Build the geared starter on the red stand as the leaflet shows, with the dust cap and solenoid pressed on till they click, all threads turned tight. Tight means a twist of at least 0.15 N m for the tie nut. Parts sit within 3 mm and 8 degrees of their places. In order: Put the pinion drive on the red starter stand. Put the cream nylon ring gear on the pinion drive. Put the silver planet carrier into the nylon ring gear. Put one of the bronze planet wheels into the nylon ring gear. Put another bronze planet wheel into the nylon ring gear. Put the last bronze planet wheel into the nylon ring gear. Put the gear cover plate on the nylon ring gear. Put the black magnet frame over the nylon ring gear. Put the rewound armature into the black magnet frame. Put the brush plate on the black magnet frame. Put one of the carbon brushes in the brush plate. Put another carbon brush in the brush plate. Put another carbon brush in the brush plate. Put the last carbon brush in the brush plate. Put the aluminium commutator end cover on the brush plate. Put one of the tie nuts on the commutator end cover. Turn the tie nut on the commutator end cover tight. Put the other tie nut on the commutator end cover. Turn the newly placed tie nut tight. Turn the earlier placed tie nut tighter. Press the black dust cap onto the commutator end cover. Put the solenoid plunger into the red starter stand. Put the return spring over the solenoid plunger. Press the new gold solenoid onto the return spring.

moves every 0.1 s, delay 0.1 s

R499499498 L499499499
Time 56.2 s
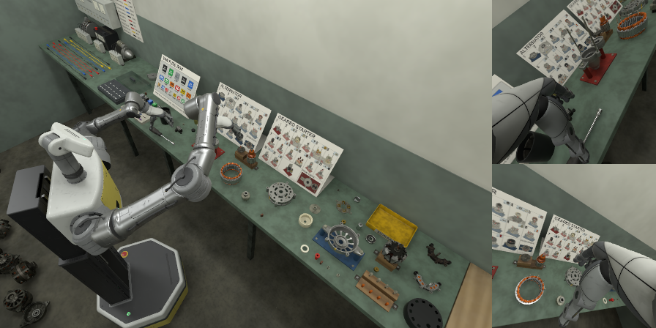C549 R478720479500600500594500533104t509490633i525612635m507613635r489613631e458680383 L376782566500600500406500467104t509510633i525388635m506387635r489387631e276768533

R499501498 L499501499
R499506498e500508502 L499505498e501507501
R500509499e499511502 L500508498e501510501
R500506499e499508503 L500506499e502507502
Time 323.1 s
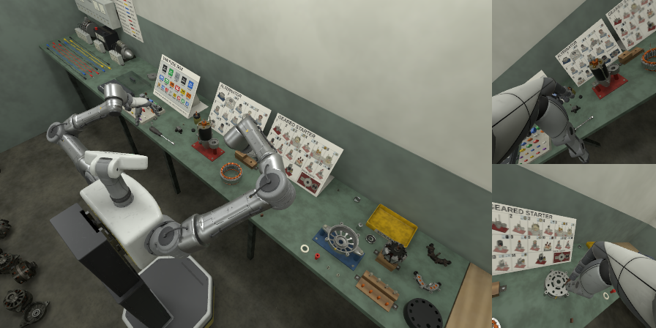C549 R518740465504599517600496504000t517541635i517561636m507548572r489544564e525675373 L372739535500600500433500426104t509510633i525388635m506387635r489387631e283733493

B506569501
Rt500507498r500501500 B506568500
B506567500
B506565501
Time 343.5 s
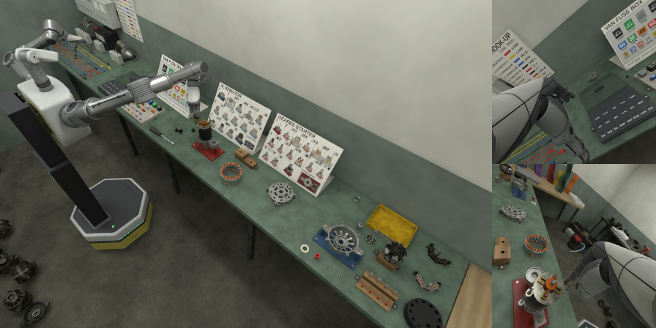C549 R438747552500600494504494400000t517541634i517561636m507547573r489545564e386683513 L228739699500600500433500426104t509510633i525388635m506387635r489387631e137733659

R499514498
hold
hold
hold
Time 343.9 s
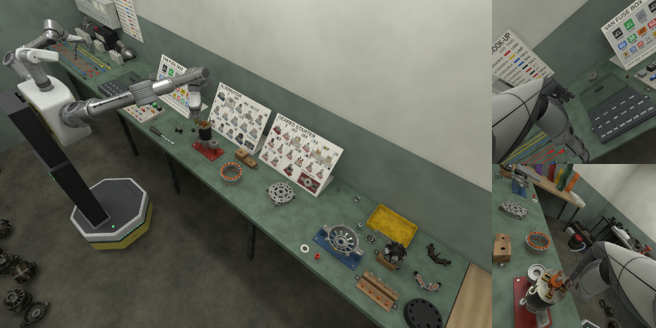C549 R438753551500600494504494400000t517541634i517561636m507547573r489545564e387686513 L228739698500600500433500426104t509510633i525388635m506387635r489387631e137733659

R500500500
R499501501499500500500
R498502501499500499500
R498503500
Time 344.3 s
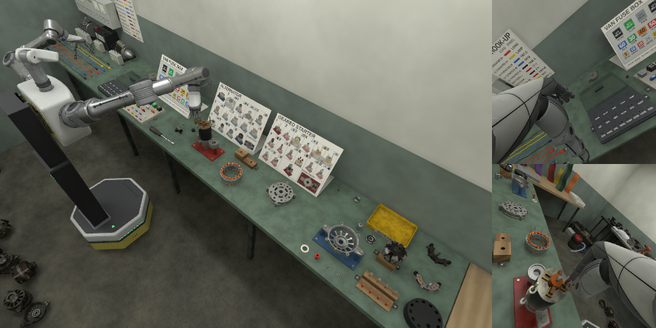C549 R438753552501600493504493400000t517541634i517561636m507547573r489545564e387686514 L228739699500600500433500426104t509510633i525388635m506387635r489387631e137733659

R498504499
R499504499
R500504499
R501504499
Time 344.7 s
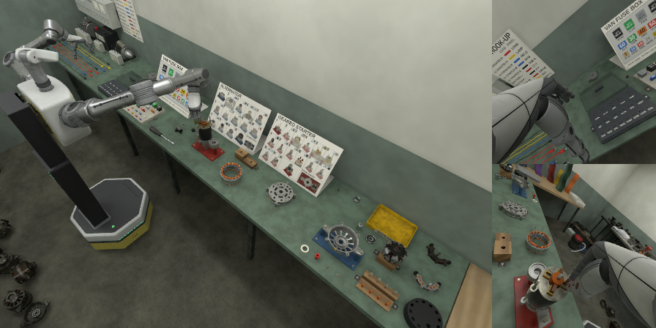C549 R438755552501600493504493400000t517541634i517561636m507547573r489545564e387687514 L228739698500600500433500426104t509510633i525388635m506387635r489387631e137733659

R500503499
R500503499
R499504499
R499504499
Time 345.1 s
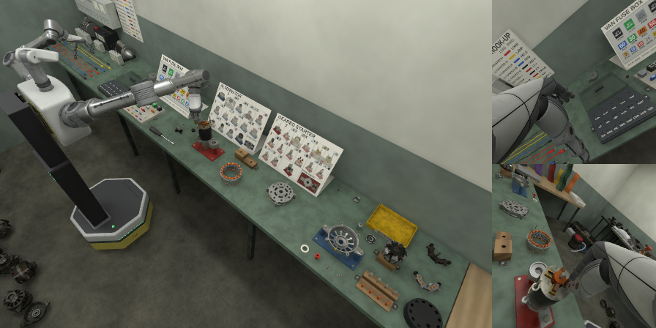C549 R438757552501600493504493400000t517541634i517561636m507547573r489545564e388687514 L228739699500600500433500426104t509510633i525388635m506387635r489387631e137733659

R499505499
R500499499
hold
hold
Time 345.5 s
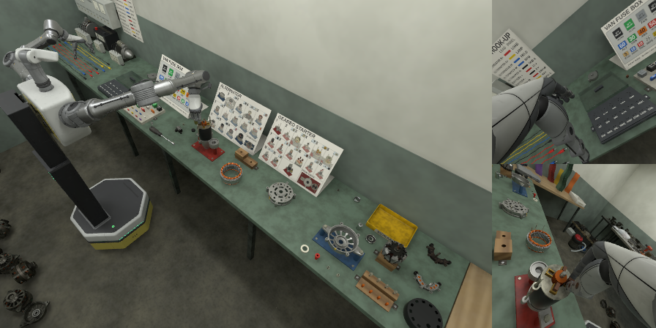C549 R438758552501600493504493400000t517541634i517561636m507547573r489545564e388688514 L228739699500600500433500426104t509510633i525388635m506387635r489387631e137733659

hold
R499499499
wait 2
R499498499
R499497499499500500500
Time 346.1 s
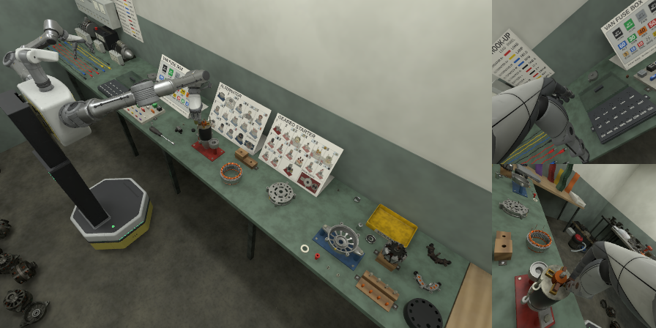C549 R438758552501600493504493400000t517541634i517561636m507547573r489545564e388688514 L228739699500600500433500426104t509510633i525388635m506387635r489387631e137733659

R499497500
R499498500498500500500
hold
hold
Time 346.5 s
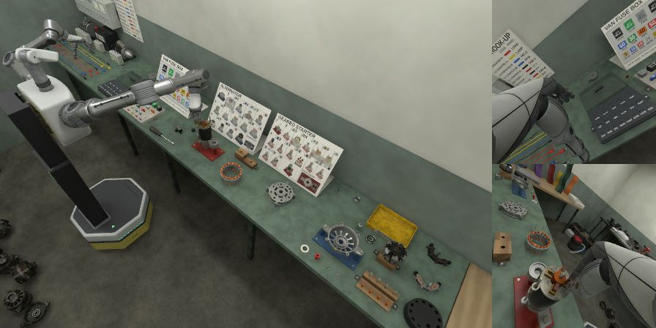C549 R438757552501600491504491401000t517541634i517561636m507547573r489545564e388688516 L228739699500600500433500426104t509510633i525388635m506387635r489387631e137733659

hold
hold
R499500499
R500502499
